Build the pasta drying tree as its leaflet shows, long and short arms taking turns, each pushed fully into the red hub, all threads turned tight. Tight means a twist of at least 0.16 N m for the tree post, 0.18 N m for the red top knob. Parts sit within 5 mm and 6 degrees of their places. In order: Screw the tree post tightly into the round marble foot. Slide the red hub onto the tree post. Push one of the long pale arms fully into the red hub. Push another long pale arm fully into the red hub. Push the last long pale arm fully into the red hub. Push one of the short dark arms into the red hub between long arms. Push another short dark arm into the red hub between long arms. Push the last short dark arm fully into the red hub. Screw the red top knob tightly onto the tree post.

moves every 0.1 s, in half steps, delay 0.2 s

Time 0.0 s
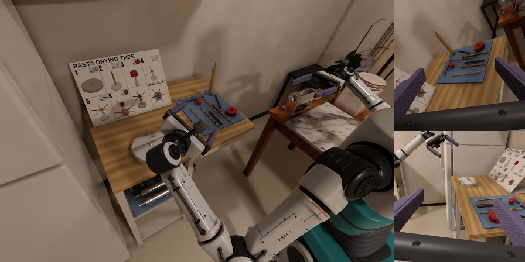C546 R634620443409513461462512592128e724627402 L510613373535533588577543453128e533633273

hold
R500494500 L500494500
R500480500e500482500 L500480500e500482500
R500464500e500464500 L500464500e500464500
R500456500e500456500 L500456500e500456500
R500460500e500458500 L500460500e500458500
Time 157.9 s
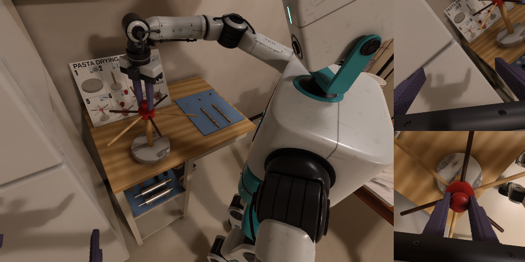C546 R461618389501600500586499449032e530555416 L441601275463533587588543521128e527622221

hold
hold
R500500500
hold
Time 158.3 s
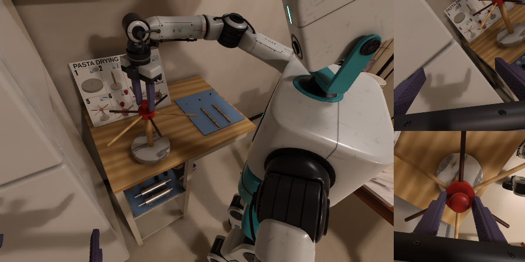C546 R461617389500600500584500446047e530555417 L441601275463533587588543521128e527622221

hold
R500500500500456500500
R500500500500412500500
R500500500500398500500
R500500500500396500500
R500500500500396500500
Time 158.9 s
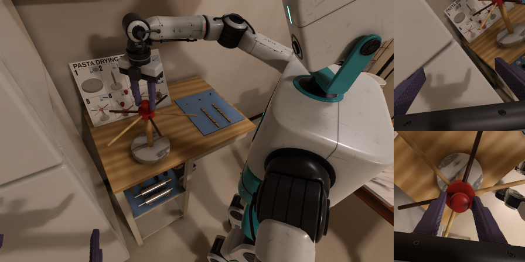C546 R461617389500600500599500485047e530556417 L441601275463533587588543521128e527622221

R500500500500396500500
R500500500500396500500
R500500500500396500500
R500500500500396500500
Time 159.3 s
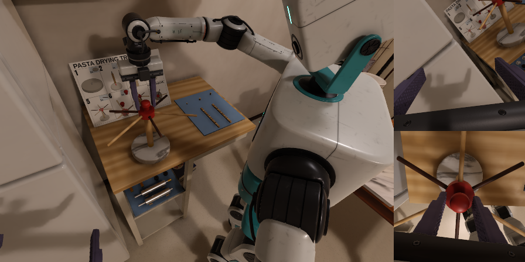C546 R461617389500600500579500561047e530558417 L441601275463533587588543521128e527622221

R500500500500396502500
R500502500500396502500
R500500500500398500500
R500500500500398500500
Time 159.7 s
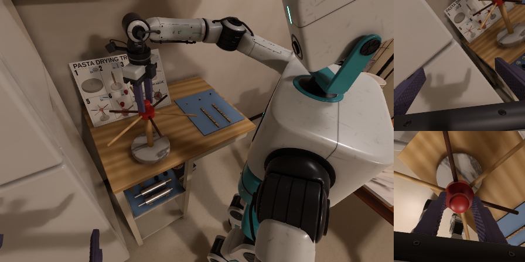C546 R461618389500600500512500599047e530559418 L441601275463533587588543521128e527622221

R500500500500396500500
R500500500500396500500
R500500498500396500500
R500500500500396500500
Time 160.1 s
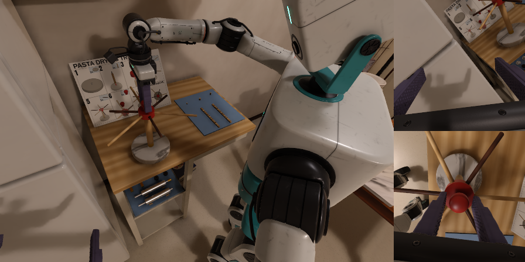C546 R461617389500600500438500578047e530560418 L441601275463533587588543521128e527622221

R500500500500396500500
R500500500500396500500
R500500500500396500500
R500500500500398500500
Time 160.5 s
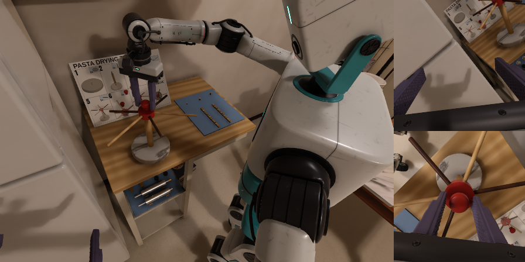C546 R461618389500600499400500510047e530561418 L441601275463533587588543521128e527622221

R500500500500398500500
R500500500500396500500
R500500500502396500500
R500500500502396500500
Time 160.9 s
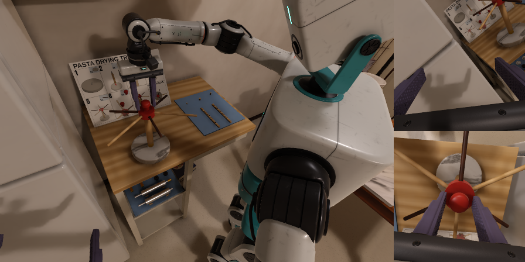C546 R461617389500600499423500436047e529561418 L441601275463533587588543521128e527622221

R500500500500404500460
R500500500500438500460
R500500500500474500460
R500500500500492500500
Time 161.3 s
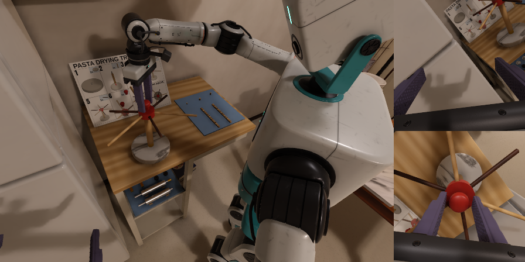C546 R461617389500600500486500401047e529562417 L441601275463533587588543521128e527622221

R500500500500498500460
hold
hold
hold
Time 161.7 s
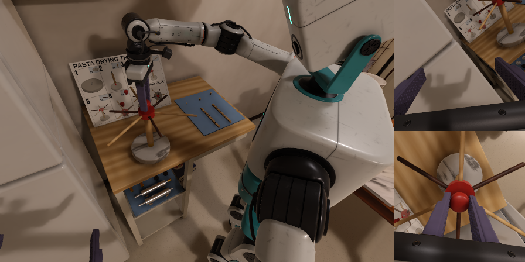C546 R461617389500600500492500400032e529562417 L441601275463533587588543521128e527622221

hold
R500500500500544500500
R500502500500590500500
R500502500500604500500
R500502500500602500500
R500502500500604500500
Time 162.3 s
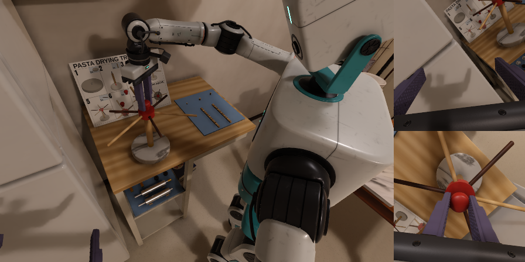C546 R461617389500600500443500418032e529561417 L441601275463533587588543521128e527622221

R500502500500604500500
R500502500500604500500
R500502500500604500500
R500502500500604500500
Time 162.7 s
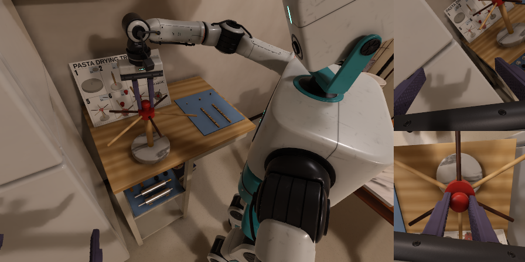C546 R461618389500600500401500484032e529561418 L441601275463533587588543521128e527622221

R498502500500604500500
R498502500500604500500
R498502498500604500500
R498502500500604500500
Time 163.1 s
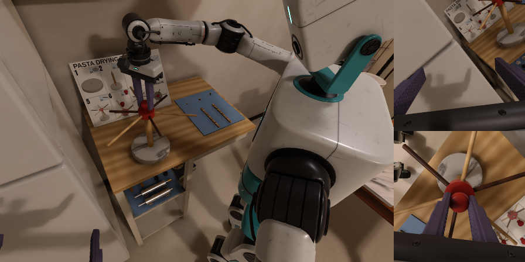C546 R461618389500600500419500559032e529560417 L441601275463533587588543521128e527622221

R498502500500604500500e504490501
R498502500500604502500
R498502500500604502500
R498502500500604500500
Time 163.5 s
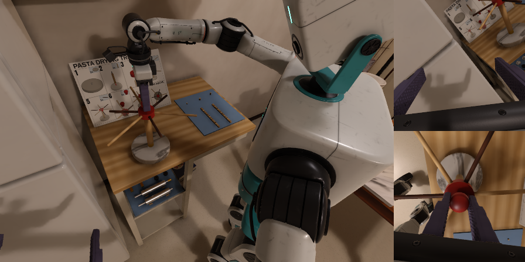C546 R461618389500600500486500599032e530559418 L441601275463533587588543521128e528622221

R498502500500604500500
R498502500500604500500
R498502500500602500500
R498502500500602500500
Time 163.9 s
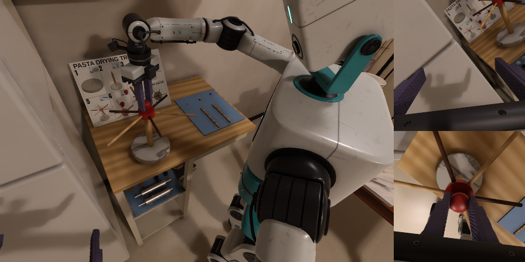C546 R461618389500600500561500579032e530558417 L441601275463533587588543521128e528622221

R498502500500604500500
R498502502500604500500
R498502502500604500500
R498502502500604500500
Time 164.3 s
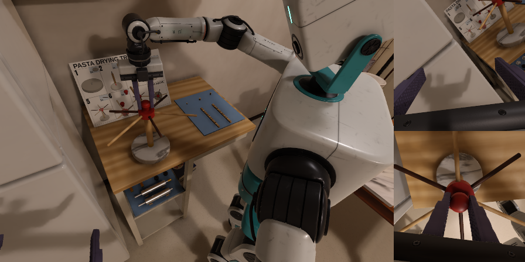C546 R461618389500600500599500513032e530557417 L441601275463533587588543521128e528622221

R500502500500598500515
R500502502500564500500
R500502502500526500500
hold
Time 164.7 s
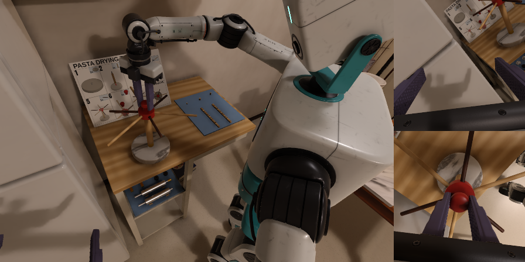C546 R461618389500600500586500448042e530556417 L441601275463533587588543521128e528622221

hold
R500498498500500500500
hold
R500500500
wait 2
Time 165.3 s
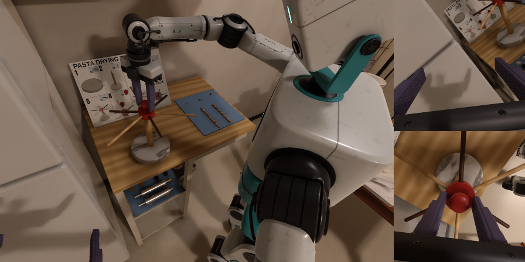C546 R461618389500600500584500446047e530555417 L441601275463533587588543521128e528622221

R500500500500456500500
R500500500500412500500
R500500500500398500500
R500500500500396500500
R500500500500396500500
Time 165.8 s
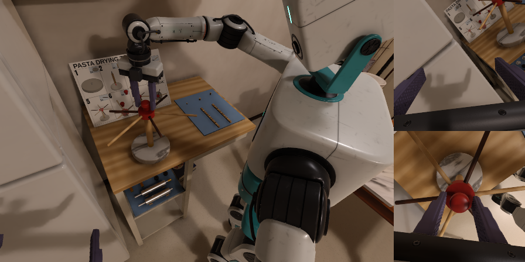C546 R461618389500600500600500495047e530557417 L441601275463533587588543521128e528622221

R498500500500396500500
R500500500500396502500
R500500500500396502500
R500500500500396500500
